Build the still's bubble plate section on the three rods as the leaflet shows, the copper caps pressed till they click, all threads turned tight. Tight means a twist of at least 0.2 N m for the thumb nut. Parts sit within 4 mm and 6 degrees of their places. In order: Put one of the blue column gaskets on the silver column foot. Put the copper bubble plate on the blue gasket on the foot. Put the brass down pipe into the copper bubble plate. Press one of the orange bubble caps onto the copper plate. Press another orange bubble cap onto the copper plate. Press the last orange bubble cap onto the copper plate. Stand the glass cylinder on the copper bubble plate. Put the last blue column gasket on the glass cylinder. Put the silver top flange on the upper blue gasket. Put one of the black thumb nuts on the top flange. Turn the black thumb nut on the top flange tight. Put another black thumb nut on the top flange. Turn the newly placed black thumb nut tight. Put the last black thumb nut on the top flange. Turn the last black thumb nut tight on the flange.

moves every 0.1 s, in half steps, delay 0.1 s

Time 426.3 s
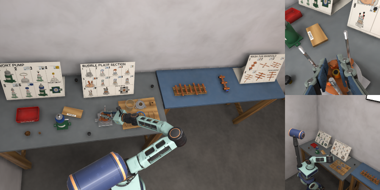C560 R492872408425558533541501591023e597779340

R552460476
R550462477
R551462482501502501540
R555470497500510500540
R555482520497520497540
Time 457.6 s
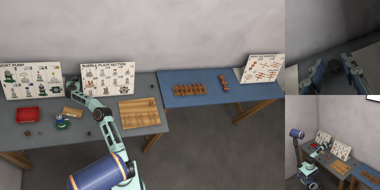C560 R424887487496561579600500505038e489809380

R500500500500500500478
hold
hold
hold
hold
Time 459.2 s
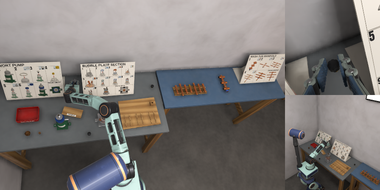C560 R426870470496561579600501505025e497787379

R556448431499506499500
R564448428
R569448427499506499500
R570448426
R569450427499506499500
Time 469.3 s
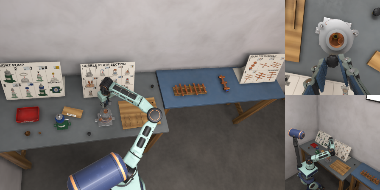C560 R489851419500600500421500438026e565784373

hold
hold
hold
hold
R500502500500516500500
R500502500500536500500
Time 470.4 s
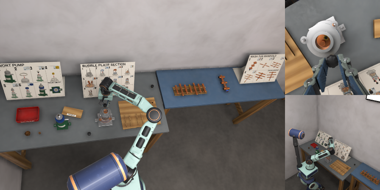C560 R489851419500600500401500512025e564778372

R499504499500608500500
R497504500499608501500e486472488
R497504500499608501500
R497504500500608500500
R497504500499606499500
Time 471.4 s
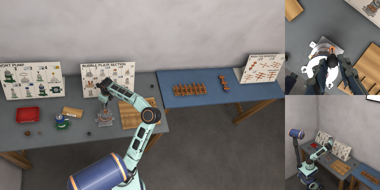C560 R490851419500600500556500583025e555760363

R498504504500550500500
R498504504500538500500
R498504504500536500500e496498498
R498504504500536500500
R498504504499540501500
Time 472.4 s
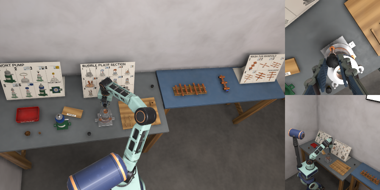C560 R489851419500600500597500474025e545751358

R501504504500610500500
R501504504500608500500e482488492
R503504503500608500500e496496498
R503504503500608500500e500500500
R503504503499610499500
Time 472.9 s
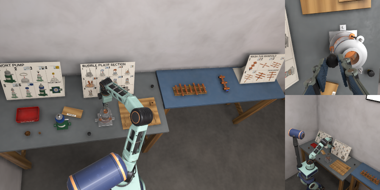C560 R489851419499600500528500404025e539747355

R503504503499608499500
R504504502499600499500
R504504502499562499500
R504504502499522499500
hold
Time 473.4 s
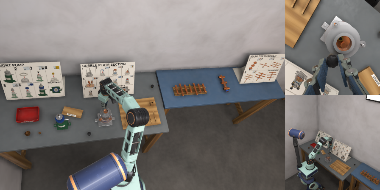C560 R489851419499600501451500413025e534744352

hold
R500500500500500500500
hold
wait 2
R501500501500498500510
R501500501500500500508
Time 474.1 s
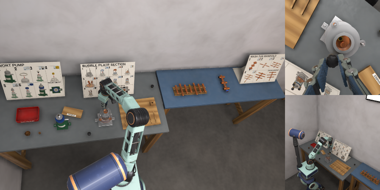C560 R489851419499600501450500413025e534744352

hold
hold
R499500499500498500500
R500502500499486499500
R503502500499472499500
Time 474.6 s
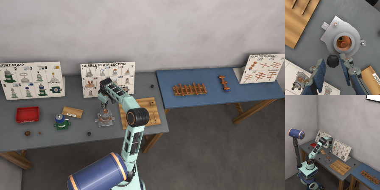C560 R489851419499600501451500413033e534744352

R501502501500444500500
R500502500500414500500e541520517
R499500499500398500500
R501500501500396500500
R499500499500394500500e536522518
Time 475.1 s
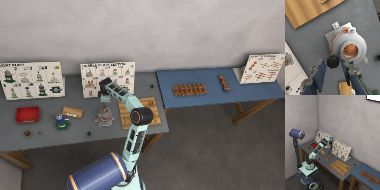C560 R489851419500600500520500402033e542748356

R500500500501394501500
R501500501499396501500
R499500499500394500500
R497502500500394500500
R500500500500396500500
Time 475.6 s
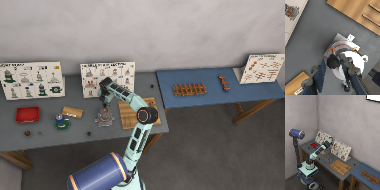C560 R489851419500600500590500456033e549754360

R501500501500396500500
R500500500501394501500e531536518
R500500500501394501500
R500500500500396500500e517524512
R499502499500396500500
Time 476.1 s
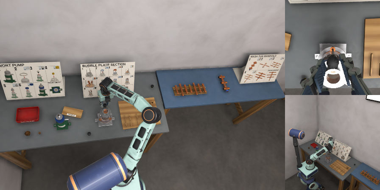C560 R489851419500600501586500551033e557762364

R497500500500396500500
R501500501500396500500
R500500500500394500500
R500502500500396500500
R500500500500394500500e517538515
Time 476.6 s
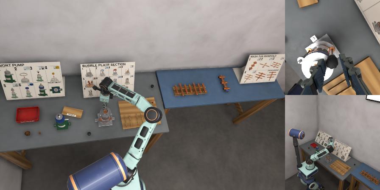C560 R489851419500600500505500600033e561770368

R500500500500396500500
R500500500500394500500
R500500500500394500500
R500500500500396500500
R500500500500396500500e508534512
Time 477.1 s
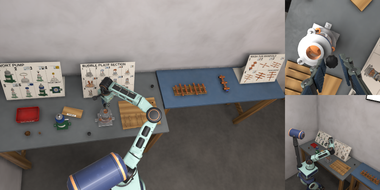C560 R489851419500600500418500558033e564779372

R500502500501396501500
R500502500500396500500
R499500499501396499500
R497500500501414499500
R500500500500440500500e501518507
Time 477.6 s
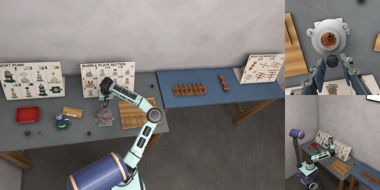C560 R489851419500600500410500456033e566787374

R500500500500466500500
hold
R500500500
R500500500500502500483
hold
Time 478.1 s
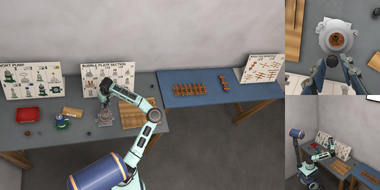C560 R489851419500600500422500438033e566789375

R500500500500500500500
hold
hold
hold
hold
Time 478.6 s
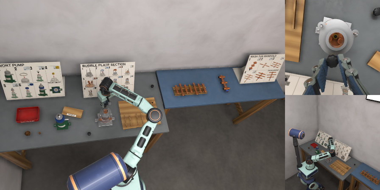C560 R489851419500600500421500438025e566789375

hold
R500500500500516500500
R500502500500536500500
R500502500500566500500
R500502500500594500500e497482494
R500502500499606501500
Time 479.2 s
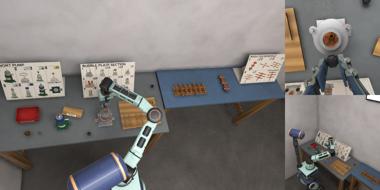C560 R489851419500600501404500471025e566786374

R500502500499608501500
R499502499500606500500
R499502499499608501500e493474490
R497502500499608501500
R497502500500608500500
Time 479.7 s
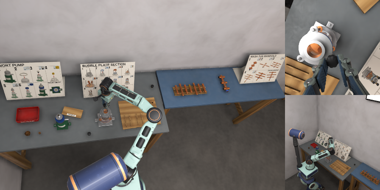C560 R490851419500600500433500575025e564777371

R497502500500608500500
R497502500499606501500e488472490
R496502501499608501500
R496502501500608500500
R496502501499606499500e482472490
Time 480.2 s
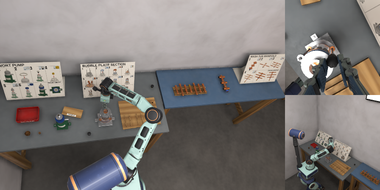C560 R490851419500600501519499598025e561770368

R497502503499608501500
R497504503499608501500
R497504503499608501500
R498504504500608500500
R498504504500608500500
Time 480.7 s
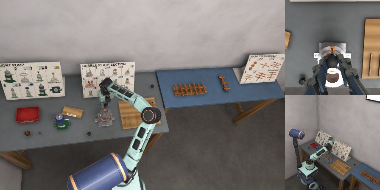C560 R489851419500600500594500534025e555760363

R498504504499608501500
R500504506499608501500e475478488
R501504504500608500500
R501504504500608500500
R501504504499608499500
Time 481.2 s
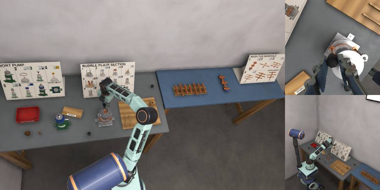C560 R489851419499600500578500438025e547752359

R503504503499608499500
R503504503500610497500e472482488
R503504503500608497500
R503504503499608499500
R504504502499600499500
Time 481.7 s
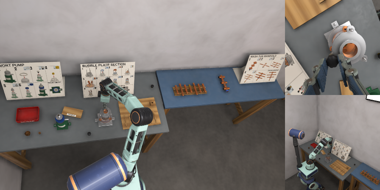C560 R489851419499600501487501401025e539746355

R504502502499562499500
R504502502499522499500
hold
hold
R500500500500500500500
hold
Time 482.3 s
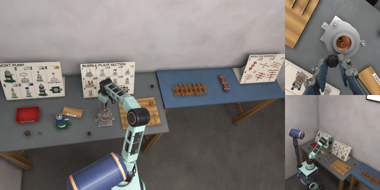C560 R489851419499600501451501413025e535744352

hold
hold
R501500501500498500510
R501500501500498500508
hold
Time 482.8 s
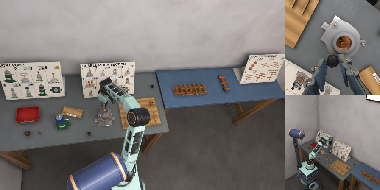C560 R489851419499600501451501413034e535744352

hold
hold
R500502500499488499500
R501502499499472499500
R503502500500444500500
R501500499500414500500
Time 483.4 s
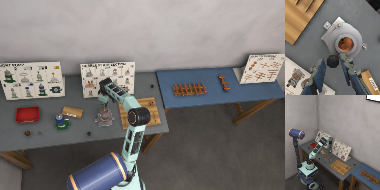C560 R489851419500600501465501406034e536745353

R500500500500398500500
R499500501500394500500
R500500500500394500500
R500500500500394500500e536524518
R500500500500396500500
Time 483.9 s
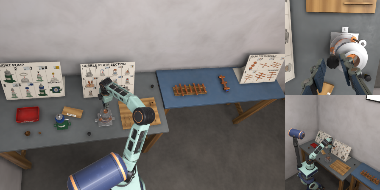C560 R489851419500600500565500424034e545750358

R500500500500396500500
R500500500500396500500
R500500500500396500500
R500502500500394500500
R500500500501394501500e531536518
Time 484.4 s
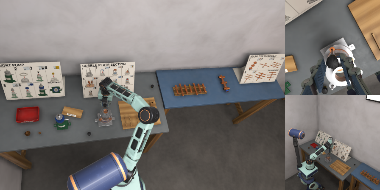C560 R489851419500600500600500503034e551756361

R500500500500394500500
R500500500500396500500
R499500501500396500500
R500500500500394500500
R499502499500394500500
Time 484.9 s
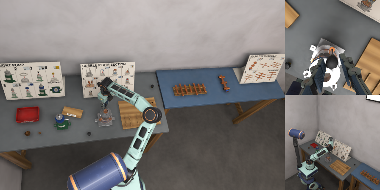C560 R489851419500600500552500586034e558765366

R499502499500394500500e519538518
R500500500500396500500
R501500501500396500500
R500500500500396500500
R500500500500394500500
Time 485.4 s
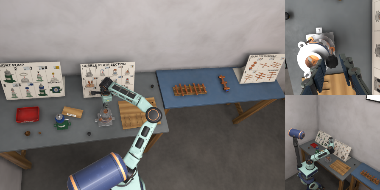C560 R489851419500600500447500585033e563775370

R500500500500396500500e510534513
R500500500500396500500
R500500500500394500500
R497500500500394500500
R499500501500396500500e505534511
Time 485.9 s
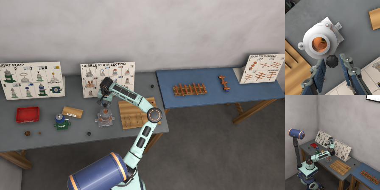C560 R489851419499600500401499512033e565782373

R500500500501396499500
R500502500501416499500
R499500499500440500500
R500500500500466500500
hold
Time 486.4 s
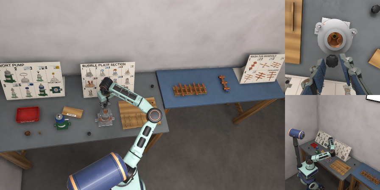C560 R489851419500600500420500440034e566788375

hold
R500500500500500500482
hold
hold
hold
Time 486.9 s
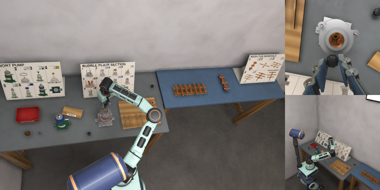C560 R489851419500600500422500438026e566789375

R500500500
hold
hold
R500502500500516500500
R500502500500538500500
R500504500500566500500e497488497
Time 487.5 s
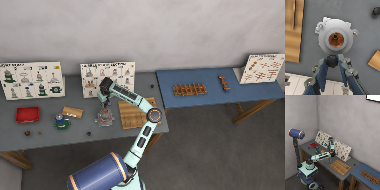C560 R489851419500600500419500442025e566788375

R500504500500594500500
R500504500499606501500
R500504500499608501500e496478493
R499504499499608501500
R499504499499610501500
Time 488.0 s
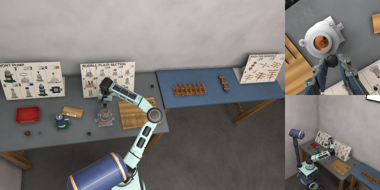C560 R490851419500600501402500521025e565782373

R497504500499608501500e492474491
R497504500499608501500
R497504500499608501500
R497504500499608501500
R496504501500610500500e485470490
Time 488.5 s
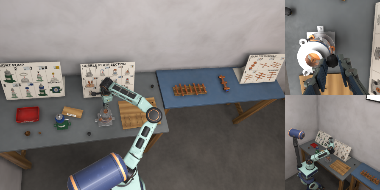C560 R490851419500600500468499595025e563774370

R496504501499610499500
R497504503499610501500
R497504503499608501500
R497504503499608501500
R497504503499608501500e476472487
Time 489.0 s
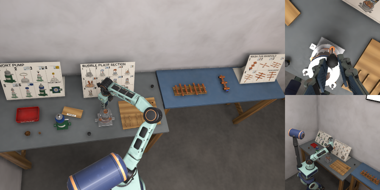C560 R490851419500600501565500576025e558764365

R498504504499610501500
R498504504499608501500
R498504504500610500500
R500504506500610500500e474476486
R501504504500610500500
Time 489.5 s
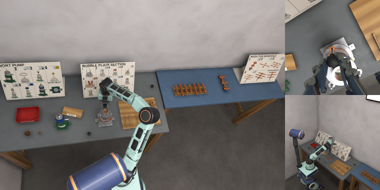C560 R489851419500600500599500485025e551755361

R501504504500610500500
R501504504500610500500
R503504503500608500500
R503504503499608499500
R503504503499610499500
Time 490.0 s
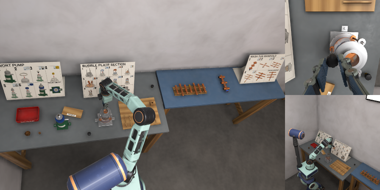C560 R489851419499600500538501407025e542749356

R503504503499608499500e472486491
R504504502499602499500
R504504502499564499500
R504504502499522499500
hold
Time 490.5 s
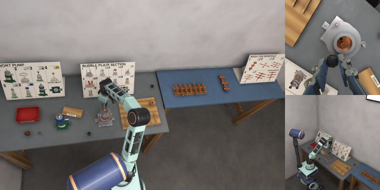C560 R489851419499600501452501412025e535744353

hold
R500500500500500500500
hold
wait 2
R501500501500498500510
R501500501500500500508
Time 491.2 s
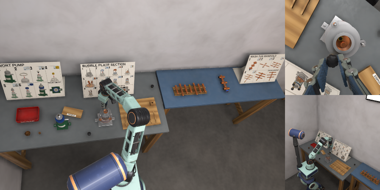C560 R489851419499600501451501413025e535744353

R500500500500500500500
hold
R500500500500494500500
R503502500499482499500
R503504500499460499500
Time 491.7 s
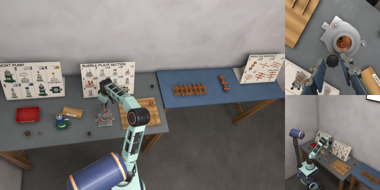C560 R489851419499600501453501412034e535744353

R500502500500428500500
R500500500500404500500
R501500499500396500500
R500500500500396500500
R500500500500396500500e536524518
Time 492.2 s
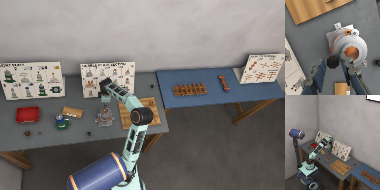C560 R489851419500600501521501402034e540747355

R500500500500396500500
R500500500500394500500
R499500501500394500500
R500500500500396500500
R500500500500396500500
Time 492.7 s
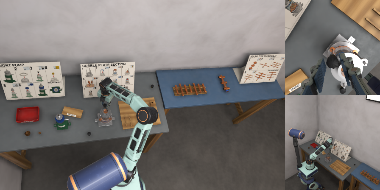C560 R489851419500600500594500465034e549754360

R500500500500396500500
R500502500499396501500e531536518
R500502500499396501500
R499500501501394501500
R499500501501394501500
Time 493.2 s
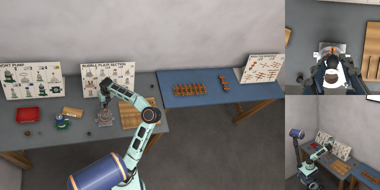C560 R489851419500600500581500559033e556762365

R500500500500396500500
R500500500500396500500e519538518
R500500500500396500500
R500502500500396500500
R500500500500396500500
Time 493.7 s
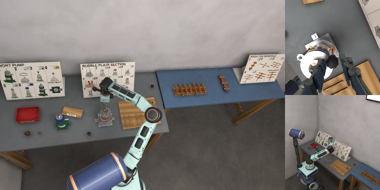C560 R489851419500600500494500600034e562772369

R500500500501394501500
R500500500501396501500e514536512
R500500500501394499500
R499502501501394499500
R499500499500396500500
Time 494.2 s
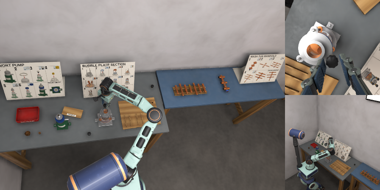C560 R489851419500600500413499549034e565781372

R499500499500396500500e507532510
R500500500500396500500
R500502500500404500500
R500500500501428499500
R500500500501452499500
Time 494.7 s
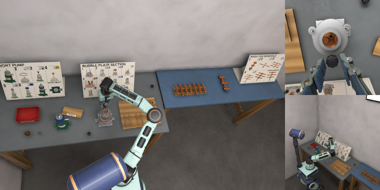C560 R489851419499600500410499457033e566788375

R500500500500478500500
hold
R500500500
R499500499500500500482
hold
